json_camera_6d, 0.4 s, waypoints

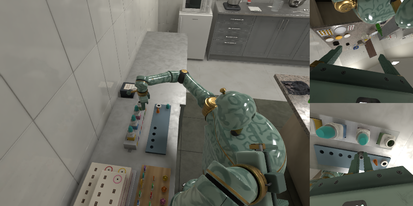R -79 28 1227, 0 73 68, -27 -66 70, 13. L 281 166 419, 81 11 58, -4 -97 24, 110. Base. Camera 1846, 0 -72 -69
{"right": {"position": [-0.079, 0.028, 1.227], "rotation": [-0.962, 0.184, -0.200, -0.272, -0.659, 0.702], "gripper": 0.013}, "left": {"position": [0.281, 0.166, 0.419], "rotation": [-0.590, 0.211, 0.779, -0.036, -0.971, 0.235], "gripper": 0.110}, "base": [0.000, 0.000, 0.000]}

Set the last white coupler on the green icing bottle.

{"right": {"position": [-0.108, -0.028, 1.282], "rotation": [-0.895, 0.306, -0.324, -0.445, -0.618, 0.648], "gripper": 0.009}, "left": {"position": [0.281, 0.166, 0.419], "rotation": [-0.590, 0.211, 0.780, -0.036, -0.971, 0.235], "gripper": 0.110}, "base": [0.000, 0.000, 0.000]}
